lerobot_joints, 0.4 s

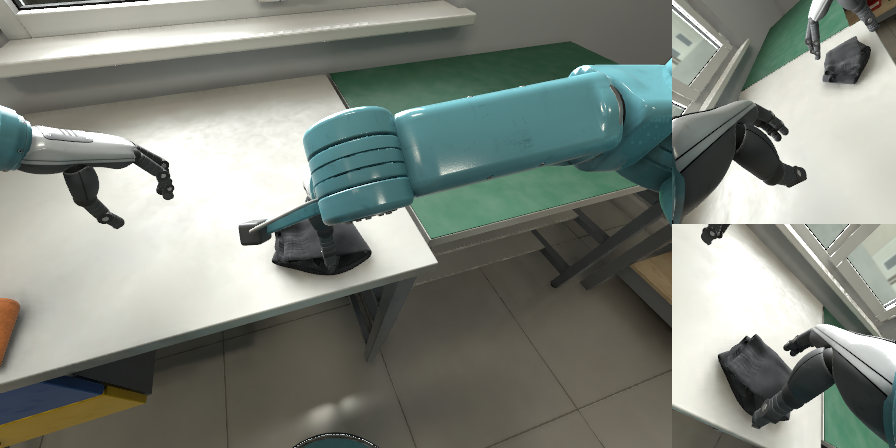R joints 111 15 -91 121 57 -91 95, 469 20 863, -1 0 -100, 98 19 -1, 96, tips 15 -12 123, 21 105 125, 4 106 125. L joints 95 80 -68 125 90 -63 7, 488 284 892, 0 0 -100, -78 62 0, 57, tips 15 -11 125, 21 -83 125, 4 -83 125. Torso joints 149. Base. Head 0 52. Camera 218 0 1192, 62 0 -79, 0 -100 0
{"right_j1.pos": 111.2, "right_j2.pos": 14.9, "right_j3.pos": -91.1, "right_j4.pos": 121.1, "right_j5.pos": 57.4, "right_j6.pos": -91.2, "right_j7.pos": 95.2, "right_grip.pos": 100, "right_thumb_x.pos": 15.3, "right_thumb_y.pos": -12.4, "right_thumb_z.pos": 122.9, "right_index_x.pos": 21.4, "right_index_y.pos": 104.5, "right_index_z.pos": 124.6, "right_middle_x.pos": 4.2, "right_middle_y.pos": 106.1, "right_middle_z.pos": 125.2, "left_j1.pos": 94.6, "left_j2.pos": 80.1, "left_j3.pos": -67.9, "left_j4.pos": 124.8, "left_j5.pos": 90.1, "left_j6.pos": -63.0, "left_j7.pos": 6.7, "left_grip.pos": 60, "left_thumb_x.pos": 15.1, "left_thumb_y.pos": -10.8, "left_thumb_z.pos": 124.5, "left_index_x.pos": 21.3, "left_index_y.pos": -83.1, "left_index_z.pos": 125.3, "left_middle_x.pos": 3.8, "left_middle_y.pos": -83.1, "left_middle_z.pos": 125.1, "t1.pos": 148.5, "forward.pos": 0.0, "left.pos": 0.0, "turn_left.pos": 0.0, "pan.pos": 0.1, "tilt.pos": 52.0}

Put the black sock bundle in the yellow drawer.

{"right_j1.pos": 107.9, "right_j2.pos": 14.7, "right_j3.pos": -94.3, "right_j4.pos": 121.1, "right_j5.pos": 52.5, "right_j6.pos": -89.9, "right_j7.pos": 96.5, "right_grip.pos": 100, "right_thumb_x.pos": 15.7, "right_thumb_y.pos": -12.5, "right_thumb_z.pos": 122.5, "right_index_x.pos": 21.4, "right_index_y.pos": 105.9, "right_index_z.pos": 124.5, "right_middle_x.pos": 4.2, "right_middle_y.pos": 106.3, "right_middle_z.pos": 125.2, "left_j1.pos": 94.6, "left_j2.pos": 80.1, "left_j3.pos": -67.9, "left_j4.pos": 124.8, "left_j5.pos": 90.1, "left_j6.pos": -63.0, "left_j7.pos": 6.7, "left_grip.pos": 60, "left_thumb_x.pos": 15.1, "left_thumb_y.pos": -10.6, "left_thumb_z.pos": 124.5, "left_index_x.pos": 21.3, "left_index_y.pos": -83.5, "left_index_z.pos": 125.3, "left_middle_x.pos": 3.9, "left_middle_y.pos": -83.3, "left_middle_z.pos": 125.1, "t1.pos": 148.5, "forward.pos": 0.0, "left.pos": 0.0, "turn_left.pos": 0.0, "pan.pos": 0.1, "tilt.pos": 52.0}
